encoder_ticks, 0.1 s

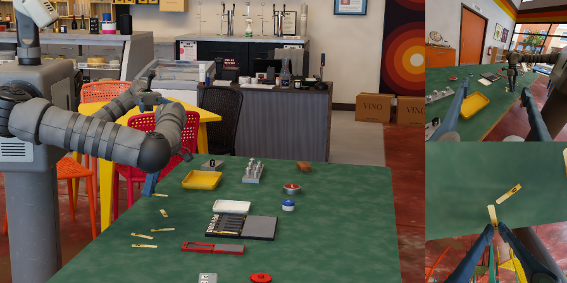R joints 75 6 -86 101 -123 110 70, 332 98 53, -30 6 -95, -19 -98 0, 10. L joints -18 42 58 101 -88 122 -100, 324 474 245, 46 -89 -7, -88 -46 5, 124. Camera 608 -1700 659, -4 97 -24, 100 4 0
2897,2119,1068,3195,647,3298,2840,10,1844,2521,2708,3194,1041,3440,913,124

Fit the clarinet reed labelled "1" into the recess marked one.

2927,2165,1062,3123,682,3307,2712,8,1844,2521,2708,3194,1041,3440,912,124
